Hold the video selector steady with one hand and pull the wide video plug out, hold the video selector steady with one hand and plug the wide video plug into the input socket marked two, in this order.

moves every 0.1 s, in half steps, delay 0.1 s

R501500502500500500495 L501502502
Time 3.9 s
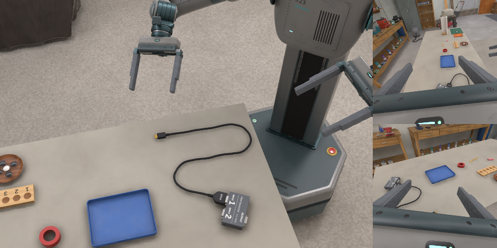C552 R467789507485543411405519525128e475811635 L570730438412536469467501594128e676774439

R509504492501494502500 L497514499501502497500
R519510475503486505492 L491534497501506494500
R534516453506474508500 L483558492501510490500
R544520437509466511493 L478578488501514487500
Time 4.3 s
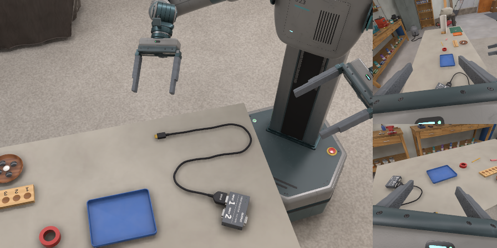C552 R468790504488544411404518521116e474810634 L569733438412538471469501595128e676775439

R552524427511458512500 L474592486500516486500
R554524423511456512493 L471596486499516484500
R557526423512454514500 L469602487500518483500
R558526422512454514492 L469600487500518483500
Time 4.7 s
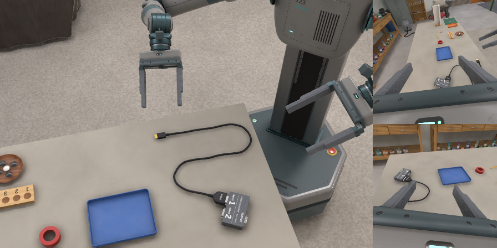C552 R477794491507549413401510497102e464804622 L564749435414546479479504598128e677783442

R558528422510452515500 L469602487500518483500
R558528422511452512493 L470602484500518483500
R560528424511452512500 L471602486500518483500
R558528425512452514493 L471602486500516483500
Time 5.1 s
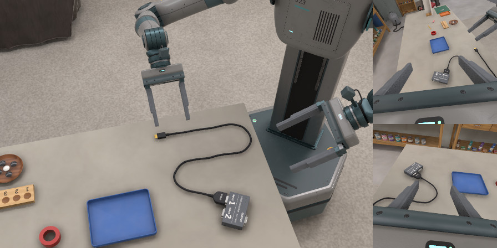C552 R486799478525556421404503472087e460802605 L558766432417555489490505599128e675788444

R558530425510452515500 L472602487499516481500
R557532428510454515493 L469602487499516481500
R556534429512454514500 L469602487499518481500
R554534430512454514493 L471602488500518483500
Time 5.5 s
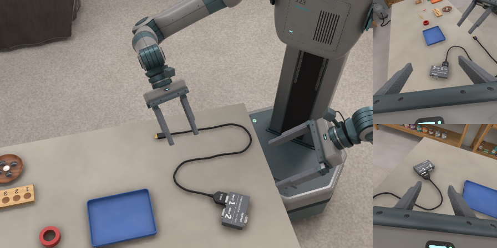C552 R495804466540563433415499448073e460802585 L553782430422563496500505600128e672792445

R554536430512454514500 L473600489500518483500
R555538432512454514500 L472600490500518483500
R555540434510454515500 L472600490500516483500
R553542435510454515500 L470602491499516481500
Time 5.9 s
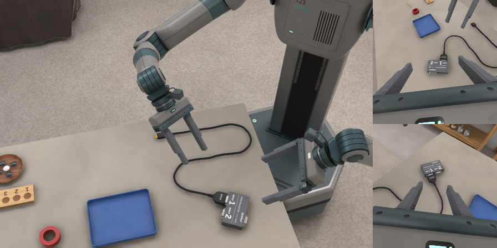C552 R503809456549570448429497429066e463801569 L549796428428569504509504599128e668794445

R551548439510456515500 L471602493499516481500e448516506
R550552442512456514500 L471602493499518481500
R549558450512456514500 L473598496500516483500
R544560458509458513500 L474592498500516483500
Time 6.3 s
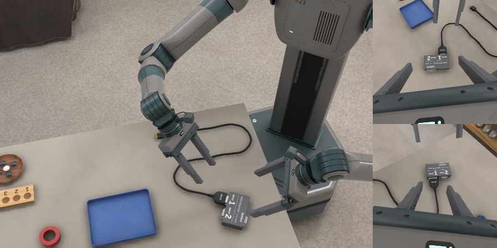C552 R511817446555576466450498413066e469797550 L544813426436576511520502598128e661797446

R538558470508464512500 L478580503500514486500
R529552483507470510500 L482566505499512488500
R519540492506480508500 L486548504499508491500
hold
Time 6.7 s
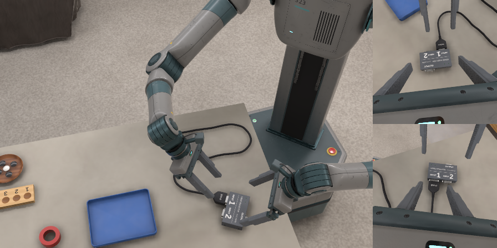C552 R517826440556581481469500405066e476794536 L540826426444581516527500596128e653798447

hold
hold
hold
hold
hold
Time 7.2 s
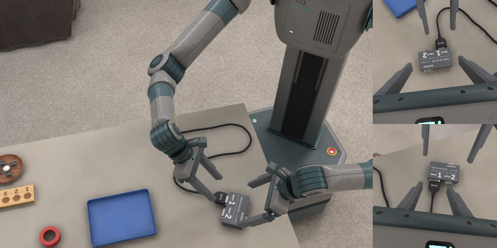C552 R517828440555582484472500404066e478793534 L539828426445582516529500596128e651798447

R502502503 L502502503
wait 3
R503504501500500500494 L499504503
R509526499 L491526504
R517550496498498501492 L480552506500498500500
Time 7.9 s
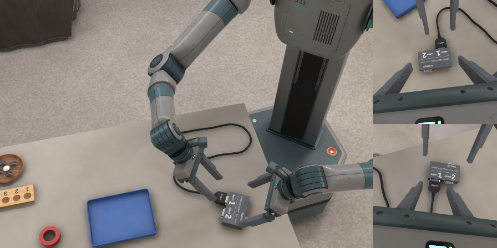C552 R518828440555582484472500404066e478794534 L539828426445582516529500596128e652798447

R524566496 L474568508
R523566494e525532495 L474566508
R519554497 L481552508
R515536497 L489536505
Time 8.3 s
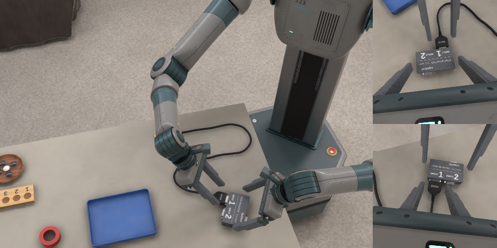C552 R520837439555582484473500404058e481798534 L536837427445582516528499596128e649802449

R509520499 L493518504
hold
L499504503
hold
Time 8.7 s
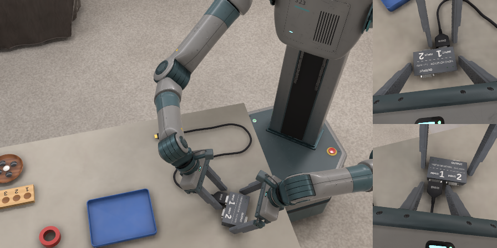C552 R522842439555582484472499404058e483800534 L534841428445582516528500596128e648804451

R501500502500500500460 L501502502500500500460
R501500502500500500460 L501500502500500500460
R501500502500500500460 L501500502500500500460
R501500502500500500490
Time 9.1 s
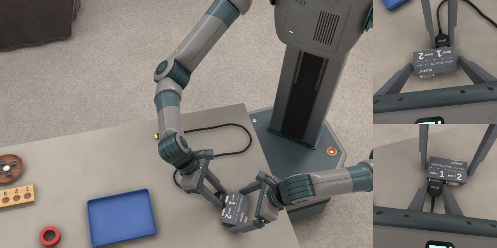C552 R522842439555582484472499404039e483800534 L534842428445582516528500596128e648804451

R501500502500500500490
R501500502500500500490 L501500502498500501460
L501500502498500501490
L501500502500500500490
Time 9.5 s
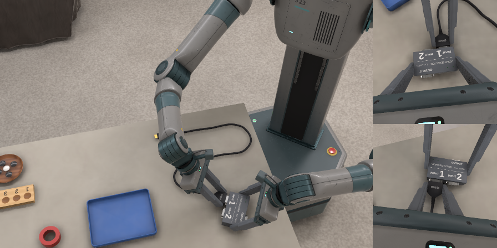C552 R522842439555582484473499404039e483800534 L534841428445582516528500596109e648804451

L501500502500500500490
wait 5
R492500506501500502500 L501504502
R484500508 L501506502
R478500510501502504500
R473500511
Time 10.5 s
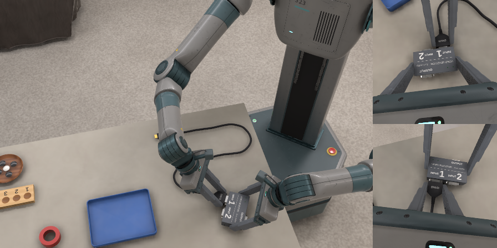C552 R522842439555582484473500404039e482800534 L534841428445582516527500596109e648804451

R469502511502502506500
R465502512
hold
R483502507
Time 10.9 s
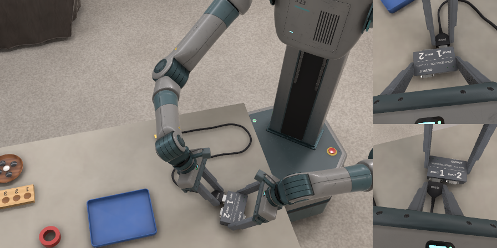C552 R519842440554583484472499404039e481799535 L533841428444581516527500596109e647804451

hold
hold
hold
R497500485499498498500
R496500469
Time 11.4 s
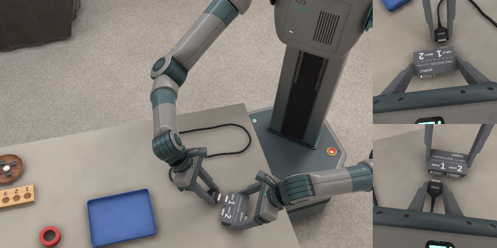C552 R516842441553584484472500404039e480799536 L534841428445582516528500596109e647804451

R494500451499498496500
R495500443
R498500446499500498500
R503500457
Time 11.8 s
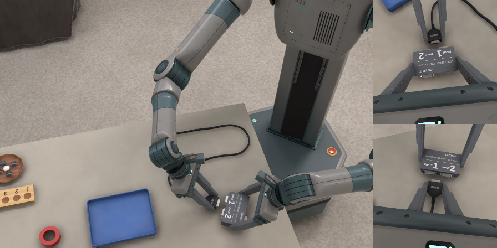C552 R515842433555582485473500404039e485794527 L534841428445582516528500596109e648804451

R505500472
R507500486
hold
R504500499
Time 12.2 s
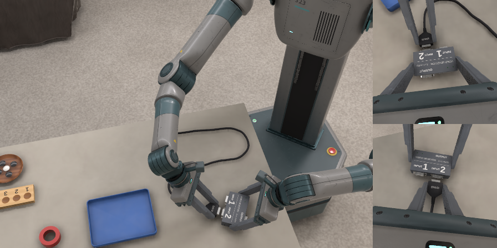C552 R516842428555582484473500404039e487792523 L534841428445582516528500596109e648804451

hold
hold
R506500501
R508502502
R512502499
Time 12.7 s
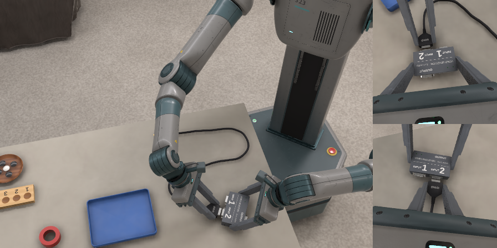C552 R516842428555582484473500404039e488792523 L534841428445582516528500596109e648804451

R513502498
R518500498499500498500 L501506502
R522500497 L498506504
R525500495498500494500 L493506504
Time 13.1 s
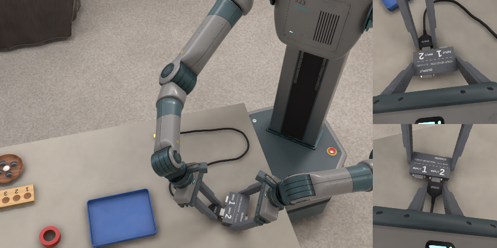C552 R518842428555582484473500404039e488793523 L534841428445582516527500596109e648804451

R530500494 L489506505
R532500493497498492500 L486506507
R534500494
L484506508
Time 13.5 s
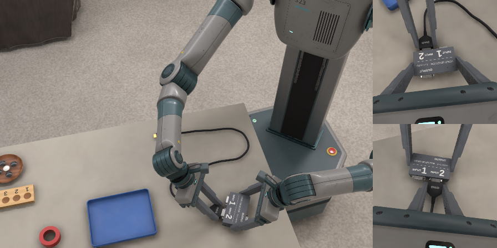C552 R519842427555582483472499404039e489793523 L534841427445582516527500596109e648804450

R527500497
R519500499499498496500 L488506508
R510500501501498497500 L492506506
R501500504500498500500 L496506505
R493500507501498502500 L498506504
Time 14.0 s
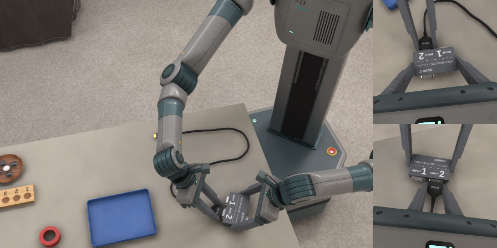C552 R519842427555582484472500404039e489793523 L535841427445582516527500596109e648804450

R490500507
hold
R493500504
hold
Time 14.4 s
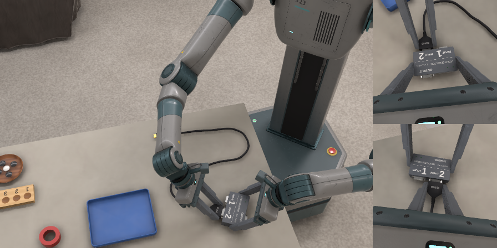C552 R519842427555582484473500404039e488793523 L534841428445582516528500596109e647804450

hold
R495500503501500502523 L503506501500500500519
hold
hold
hold
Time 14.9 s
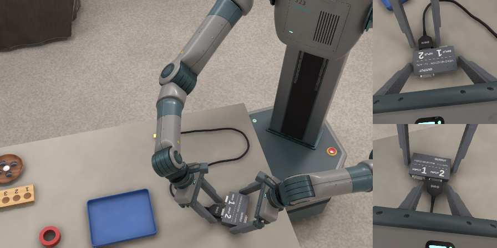C552 R518842428555582485473500404062e488792523 L534842428445582517528499596128e648804451

R498492504 L506492501
R493476504 L512476499
R484452508500500500507 L519452497
R475426510 L527426494e513472484
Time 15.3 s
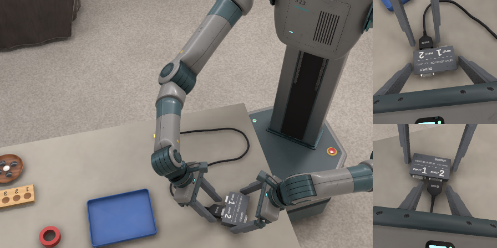C552 R517840428554583485473500404064e488792523 L535840427445582516528500596128e648804450

R467406512499500498539e477458498 L535406491
R464396515e478454496 L539396490
R466404513500500500529 L538404492
R471420510 L530420494
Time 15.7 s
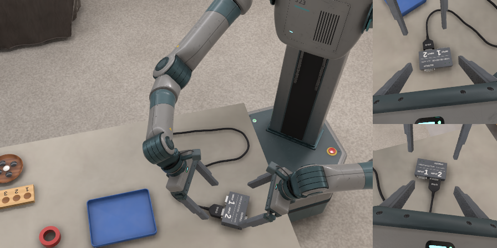C552 R512825429555582484473500404123e484786523 L540825426445582516528500596128e652799447

R483446507 L521448495
R492470506 L512470499
hold
hold
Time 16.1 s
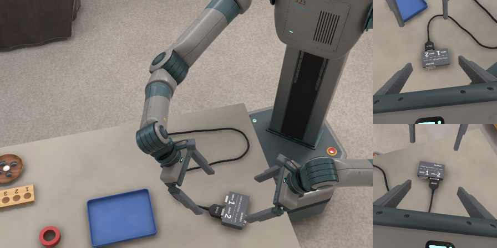C552 R509816430554582485473500404128e481781523 L544817425445582516528500596128e654794444

hold
hold
hold
hold
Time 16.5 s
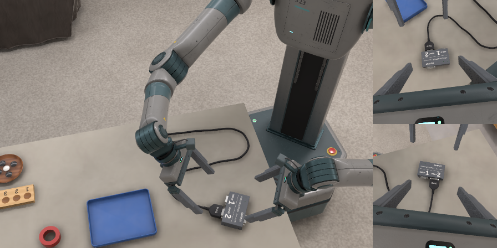C552 R509816430555582485473500404128e481781523 L544816425445582516528499596128e654793444

hold
hold
hold
hold
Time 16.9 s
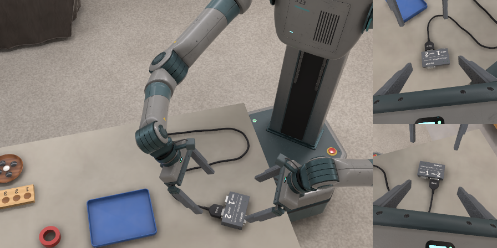C552 R509816430555582485473500404128e481781523 L544816425445582516528499596128e654793444

done
